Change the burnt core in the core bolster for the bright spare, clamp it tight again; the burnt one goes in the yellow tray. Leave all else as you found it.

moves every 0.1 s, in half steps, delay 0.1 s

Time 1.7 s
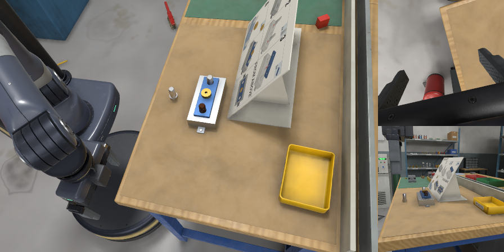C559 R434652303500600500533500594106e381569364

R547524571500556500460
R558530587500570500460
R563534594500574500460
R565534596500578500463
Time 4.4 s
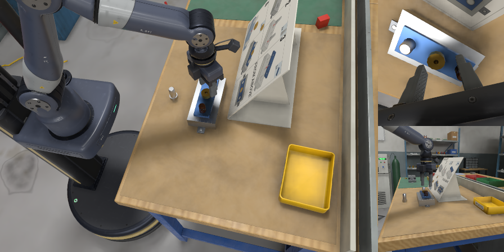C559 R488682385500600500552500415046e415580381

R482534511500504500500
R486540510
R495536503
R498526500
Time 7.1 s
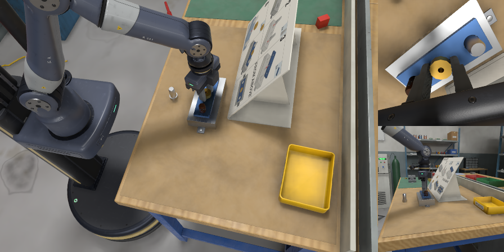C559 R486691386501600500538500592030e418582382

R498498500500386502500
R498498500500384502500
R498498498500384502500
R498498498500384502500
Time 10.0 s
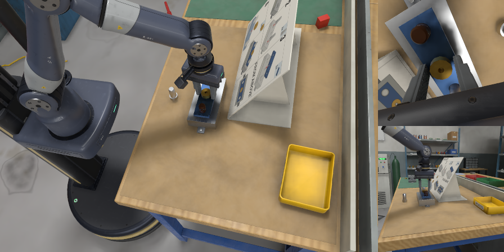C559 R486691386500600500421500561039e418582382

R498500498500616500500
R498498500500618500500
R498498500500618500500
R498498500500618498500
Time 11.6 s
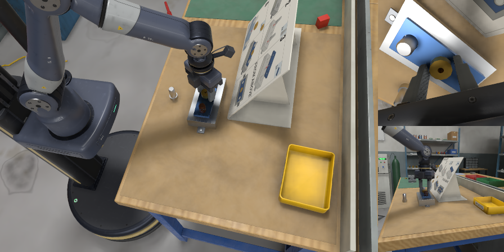C559 R486691386500600500553500415039e418582382

R498498498500534500500
hold
R500498498
hold
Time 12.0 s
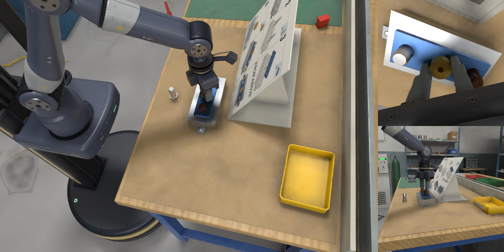C559 R485691386500600500539500408031e418582382

hold
R500498498500450500500
R500498498500400500500
R500498498500382500500
R500498498500380500500
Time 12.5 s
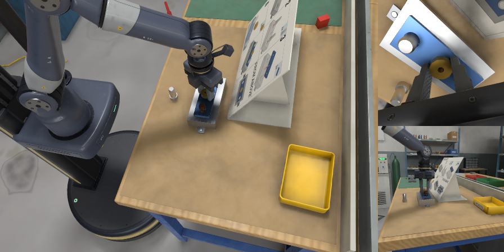C559 R485691386500600500584500445031e418582382

R500498500500382500500
R500498500500378500500
R498498500500382500500
R498498500502382500500
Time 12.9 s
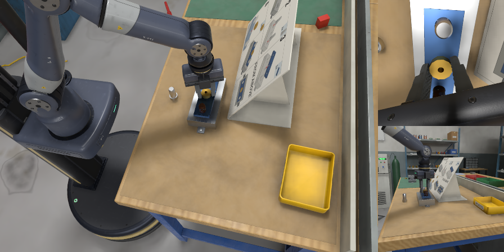C559 R486691386500600500595500531031e418582382

R498498500502382500500
R498498500500382500500
R498498500500384500500
R498498498500382502500
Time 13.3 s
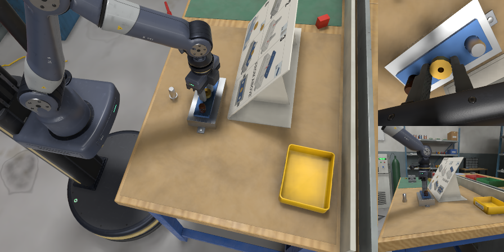C559 R486691386500600500524500597031e418582382

R498498498500382502500
R498498498500382500500
R498498498500382500500
R498498498500382500500
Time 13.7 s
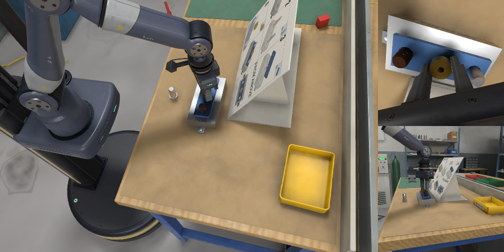C559 R486691387500600500449500586031e418582382

R498498498500380500500
R498498498500382502500
R498498498500382502500
R498498498500382500500
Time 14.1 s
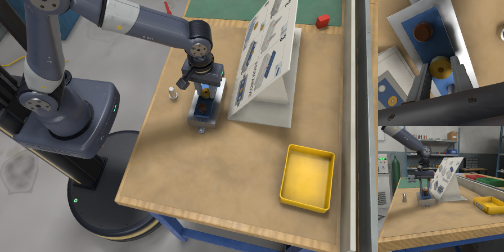C559 R486691387500600500400500502031e418582382

R498498498500384500500
R498498498500382502500
R498498498500382502500
R498498498500388502500
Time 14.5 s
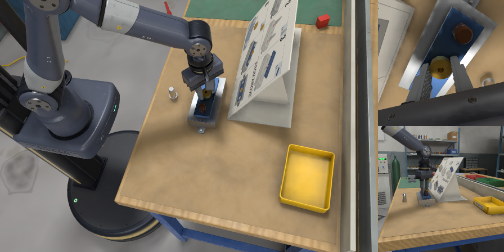C559 R485691387500600500435500424031e418582382

R498498498500406502500
R500498498500436500510
R500498498500466500508
R500498498500488500500
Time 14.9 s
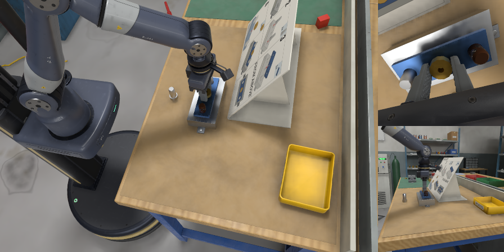C559 R486691386500600500471500404040e418582382

hold
hold
hold
R498498500500550500500
R498498500500600500500
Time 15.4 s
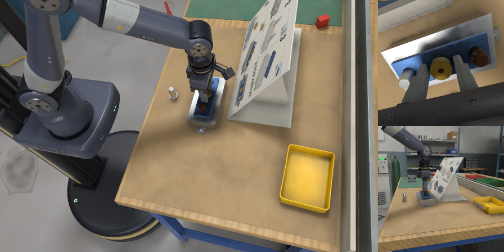C559 R486691386500600500458500409039e418582382

R498500498500618500500
R498500498500616500500
R498498500500618500500
R498498500500618500500
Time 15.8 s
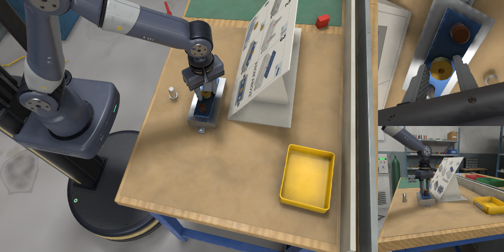C559 R486691386500600500403500476039e418582382

R498498500500618500500
R498498498500618500500
R498498498500618500500
R498500500500616500500
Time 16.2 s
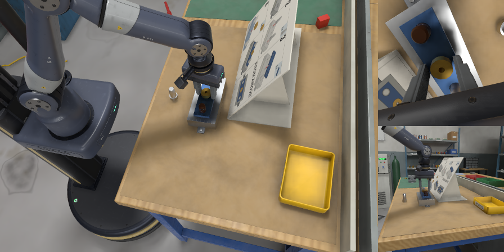C559 R486691386500600500428500570039e418582382

R498500500500618500500
R498498500500616500500
R498498500500616500500
R498498500500618500500
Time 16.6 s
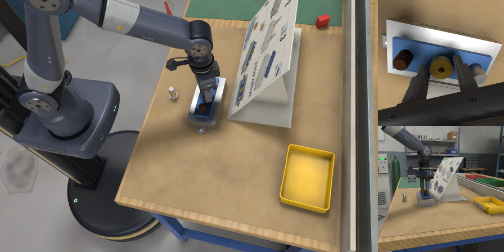C559 R486691386500600500509500600039e418582382

R498500498500616500500
R498498498500618500500
R498498500500616500500
R498498500500616500500
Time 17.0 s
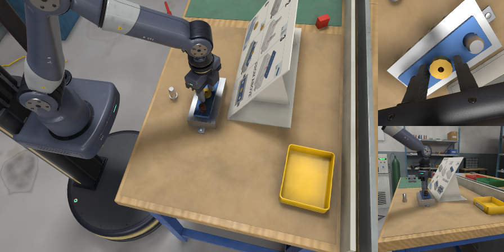C559 R486691386500600500577500563039e418582382

R498500500500616500500
R498500498498618500500
R498498498498618500500
R498498500500618498500
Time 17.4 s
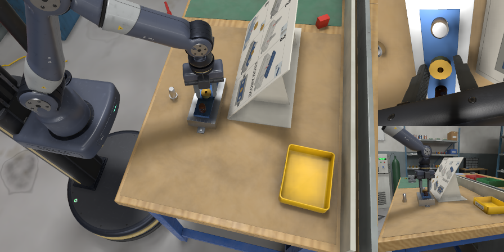C559 R486691386500600500598500480039e418582382

R498498500500618498500
R498498500500612500500
R498498500500592500500
R498500500500564500461
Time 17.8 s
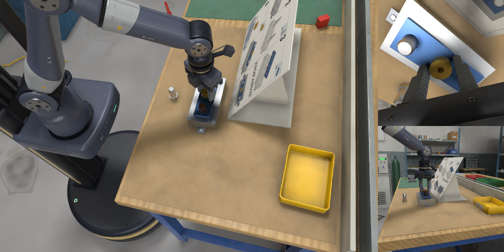C559 R486691386500600500553500415039e418582382

R498500498500532500500
R498498498500512500500
R498498498
hold
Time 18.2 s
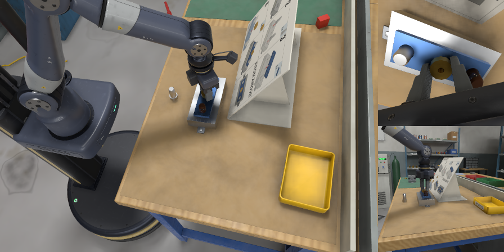C559 R486691386500600500539500408030e418582382

hold
R498498498500450500500
R498498498500400500500
R498498498500384500500
R498498498500380500500
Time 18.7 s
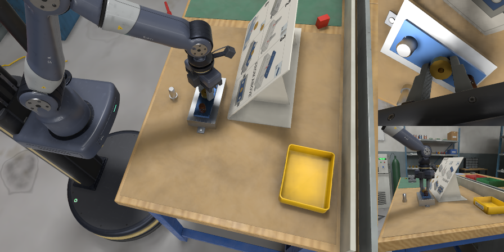C559 R486691386500600500584500445030e418582382

R498498498500380500500
R498498498500380500500
R498498498500384500500
R498498498500384500500
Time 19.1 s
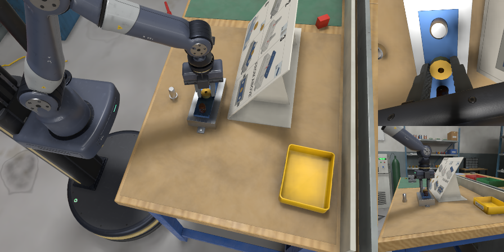C559 R486691386500600500598500521030e418582382

R498498498500382500500
R498498498500382502500
R498498498500382502500
R498498498500382502500
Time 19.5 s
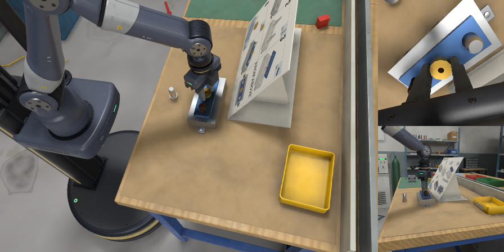C559 R486691386500600500535500594030e418582382

R498498498500382502500
R498498498500380502500
R498498498500382502500
R498498498500384500500
